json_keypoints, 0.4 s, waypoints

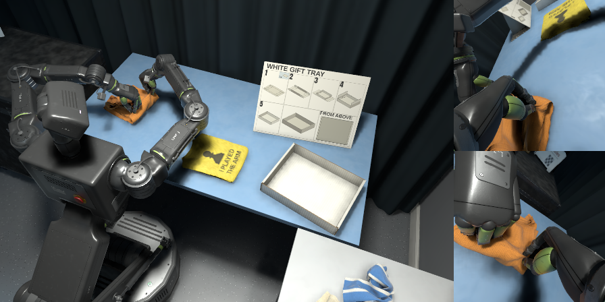R 546 50 866, 0 2 -100, 18 98 2, 0, tips 15 35 124, 21 49 125, 2 47 125, -13 47 122, -28 49 109. L 418 62 859, 1 1 -100, -52 85 0, 0, tips 14 -39 125, 21 -50 126, 4 -50 125, -13 -47 122, -27 -49 110. Base. Camera -430 -689 1892, 59 22 -78, 36 -93 1
{"right": {"points": [545.7, 47.4, 986.0, 544.0, 40.2, 865.8, 547.5, 59.8, 866.2], "thumb": [14.9, 34.5, 124.2], "index": [20.9, 49.2, 125.3], "middle": [2.1, 47.5, 125.1], "ring": [-12.8, 46.7, 121.6], "little": [-27.6, 48.9, 109.2]}, "left": {"points": [417.5, 61.0, 979.1, 413.2, 70.1, 859.1, 423.6, 53.1, 859.1], "thumb": [14.3, -39.3, 124.9], "index": [21.1, -50.4, 125.7], "middle": [4.4, -50.2, 124.8], "ring": [-12.6, -47.4, 121.9], "little": [-27.1, -49.1, 109.5]}, "base": [0.0, 0.0, 0.000]}

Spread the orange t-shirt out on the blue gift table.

{"right": {"points": [547.4, 54.0, 1011.8, 545.7, 45.2, 891.8, 549.1, 64.9, 891.9], "thumb": [19.8, 70.9, 106.0], "index": [18.2, 28.4, 114.8], "middle": [5.2, 38.1, 119.6], "ring": [-12.7, 46.4, 121.9], "little": [-27.4, 49.4, 109.5]}, "left": {"points": [419.3, 66.4, 1005.5, 414.7, 75.3, 885.5, 425.3, 58.3, 885.5], "thumb": [19.9, -77.5, 103.7], "index": [18.7, -28.1, 114.6], "middle": [5.0, -41.3, 120.3], "ring": [-12.6, -47.9, 121.8], "little": [-27.1, -49.8, 109.5]}}
